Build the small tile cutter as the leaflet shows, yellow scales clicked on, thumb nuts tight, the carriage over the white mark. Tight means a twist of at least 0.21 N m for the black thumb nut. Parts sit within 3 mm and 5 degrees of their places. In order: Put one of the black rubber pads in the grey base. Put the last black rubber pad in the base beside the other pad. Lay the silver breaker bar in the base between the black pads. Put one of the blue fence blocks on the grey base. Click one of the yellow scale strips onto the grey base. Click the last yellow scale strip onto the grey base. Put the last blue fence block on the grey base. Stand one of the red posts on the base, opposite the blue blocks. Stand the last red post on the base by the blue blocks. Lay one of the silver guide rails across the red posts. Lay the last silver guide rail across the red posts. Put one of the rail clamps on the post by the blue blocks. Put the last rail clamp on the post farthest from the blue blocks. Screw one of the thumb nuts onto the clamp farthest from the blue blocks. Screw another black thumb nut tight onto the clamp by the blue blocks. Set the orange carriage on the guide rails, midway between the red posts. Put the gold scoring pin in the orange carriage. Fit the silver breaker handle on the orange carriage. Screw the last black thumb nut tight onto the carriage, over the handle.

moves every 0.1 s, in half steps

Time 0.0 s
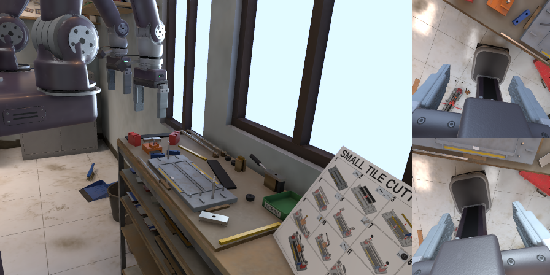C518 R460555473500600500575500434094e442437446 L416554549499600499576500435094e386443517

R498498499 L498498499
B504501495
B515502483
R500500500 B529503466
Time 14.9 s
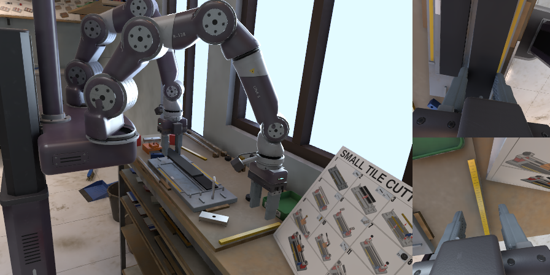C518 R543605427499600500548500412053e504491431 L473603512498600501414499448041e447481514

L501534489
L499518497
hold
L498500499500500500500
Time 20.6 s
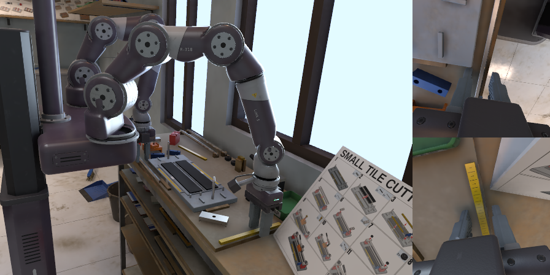C518 R543620428500600500548500412034e509502431 L441620535499600499413499451028e448493538

L497500501500500500500
hold
hold
L500500500500500500472
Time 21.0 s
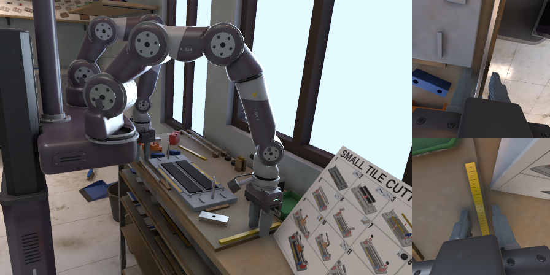C518 R542620428500600500548500412034e509502431 L441620535499600499413499450028e449493538

hold
hold
hold
L497496501
L497478501
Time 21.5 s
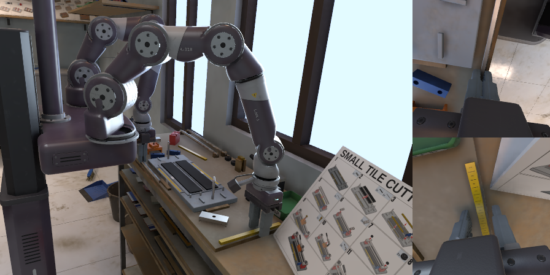C518 R542620428500600500548500412034e509502431 L441620535499600499413499451005e449493537

L498458499
L505446496
L518446489
L546456476
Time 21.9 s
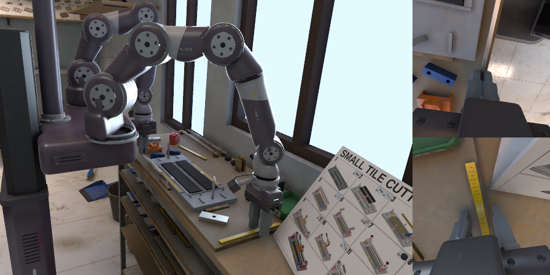C518 R542620428500600500548500412034e509502431 L443610534499600500413499451005e443483533

Re498500499 L569472463e512478454
L587486455e525496452
Re507496499 L595494450e516502472
L594498448
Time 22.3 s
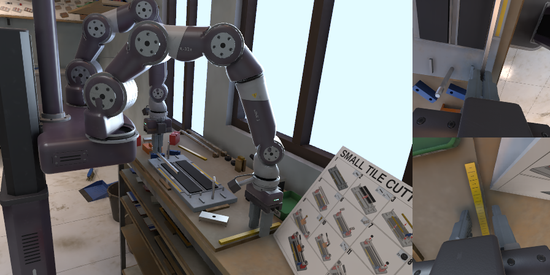C518 R543620428500600500548500412034e509502431 L460607525498600500413498450005e446481523

L590500447
L579506455
L564508465
L541506477
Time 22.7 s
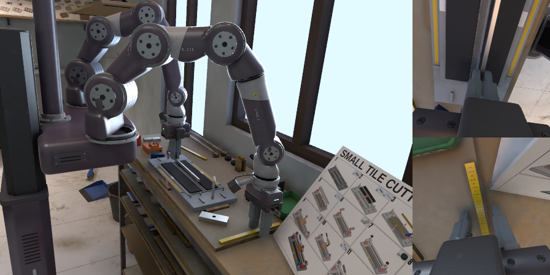C518 R542620428500600500548500412034e510501431 L477608516498600501413498451005e452485516

L523504488
L507502495
hold
hold
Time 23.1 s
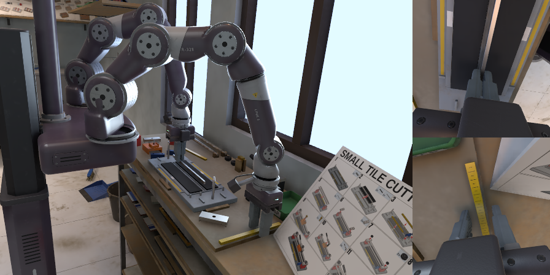C518 R542620428500600500548500412034e510501431 L480608515498600500413499451005e453487515

hold
L497510505502498501500
L496522507503498502500
L495524504503500502500
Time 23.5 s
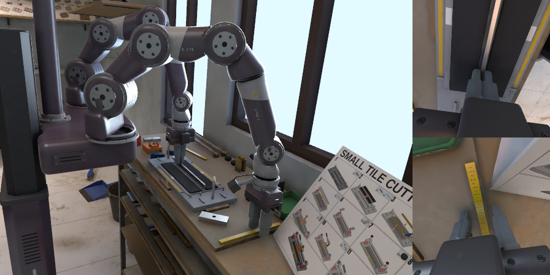C518 R542620428500600500548500412034e510501431 L480612515497600502414498450005e455489515

L497516501
L498508495
L499502493499500497500
L500502496498500496500
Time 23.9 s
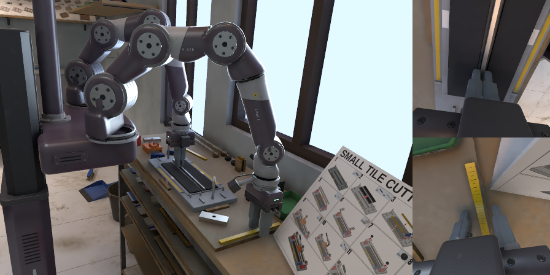C518 R542620428500600500548500412034e510501431 L480614514498600502413499450005e456491514

L500506500495500497500
hold
hold
hold
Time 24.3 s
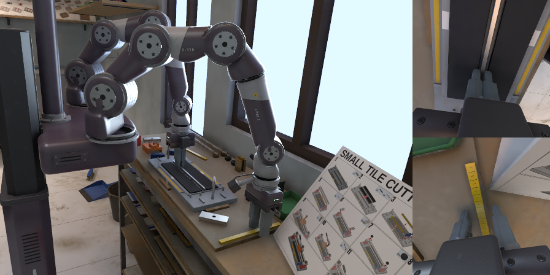C518 R542620428500600500548500412034e510501431 L480615515498600500413499450005e457492515

L497498501500500500517
hold
hold
hold
L497494501
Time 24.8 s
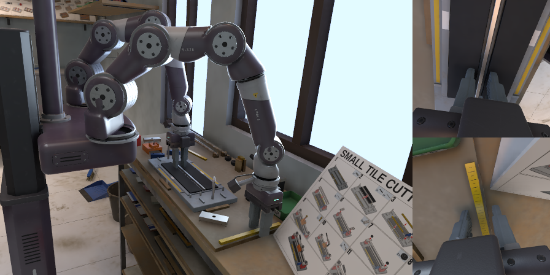C518 R542620428500600500548500412034e510501431 L480615515498600500413499450022e457492515

L495476502498498499500
L492452507498494499500
L482432524501476498500
L470424545500456500500
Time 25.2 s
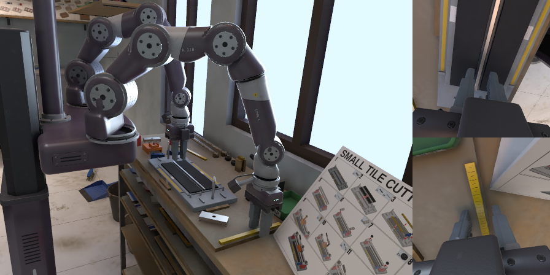C518 R542620428500600500548500412034e510501431 L479606517499600500417499444022e451484517

L459432564500438500500
L453448575500428500500
L447468581501422503500
L447482581501422503500
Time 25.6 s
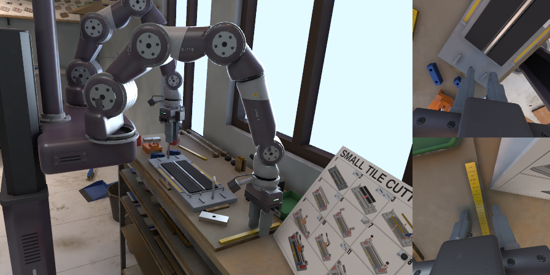C518 R542620428500600500548500412034e510502431 L469595531500600499454499411022e440474526

L450498580502422501500
L451512578502424501500
L455528567502434501500
L464540551502450501500
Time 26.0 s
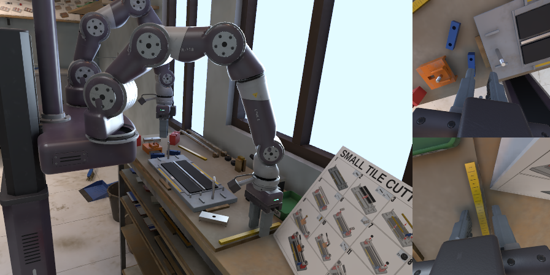C518 R542620428500600500548500412034e510502431 L460597546500600499504499400022e436475536

L479536529502470501500
L490526513
R498498499 L495514504
hold
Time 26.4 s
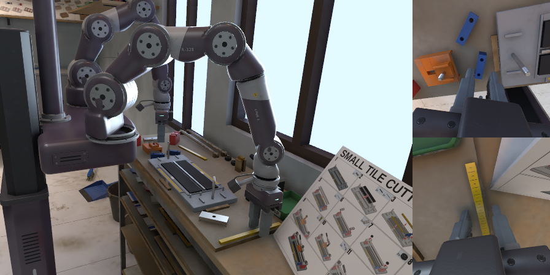C518 R542620428500600500548500412034e510502431 L457603550499600499517499402022e439479540

hold
hold
L491518500500498500500
L485540498
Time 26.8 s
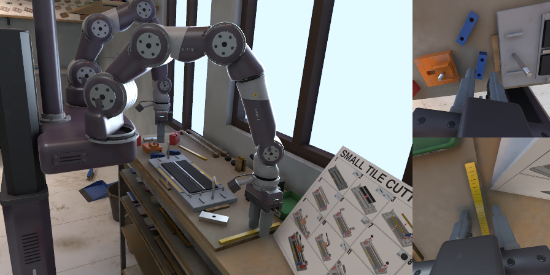C518 R542620428500600500548500412034e510502431 L457604550499600500518500402022e440480541

L483554497
L488554498
L494548499
L496538500
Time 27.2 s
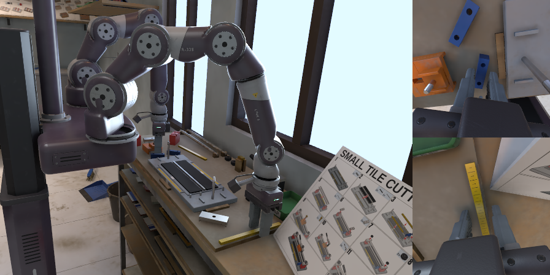C518 R543620428500600500548500412034e510502431 L455616549499600499518500402022e446489544

L497522501
L496510500
hold
L498500499
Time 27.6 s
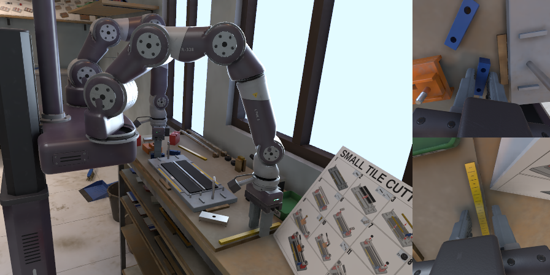C518 R542620428500600500548500412034e510502431 L454619549499600500518500402022e447492545

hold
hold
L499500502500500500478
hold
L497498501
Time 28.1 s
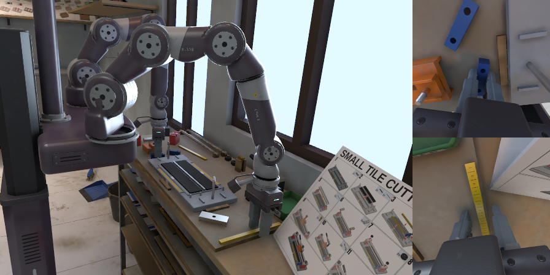C518 R542620428500600500548500412034e510502431 L455619549499600500518500402015e447492545

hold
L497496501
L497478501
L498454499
